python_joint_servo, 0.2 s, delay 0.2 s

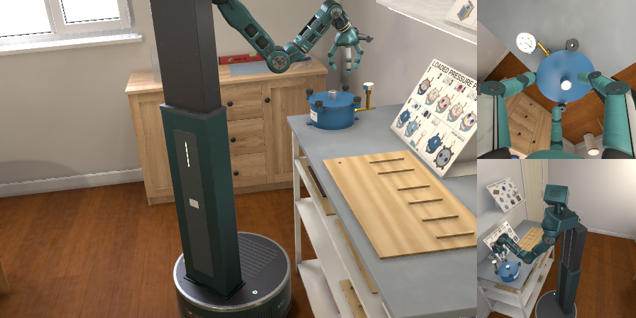R joints 46 30 106 13 -97 165, 428 -325 225, 0 -1 -100, -90 43 0, 79, tips 0 -48 152, 41 24 152, -42 24 153. Torso joints 796. Base. Camera -1265 -1184 782, 68 58 -45, 62 -78 -8
arm.servo_j([0.802, 0.523, 1.849, 0.229, -1.698, 2.887])
arm.gripper.move(0.079)
arm.move_thumb(0.000, -0.048, 0.152)
arm.move_index(0.041, 0.024, 0.152)
arm.move_middle(-0.042, 0.024, 0.153)
torso.move(0.796)
base.move(0.000, 0.000, 0.000)

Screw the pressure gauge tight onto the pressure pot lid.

arm.servo_j([0.803, 0.518, 1.870, 0.237, -1.717, 2.885])
arm.gripper.move(0.080)
arm.move_index(0.042, 0.024, 0.152)
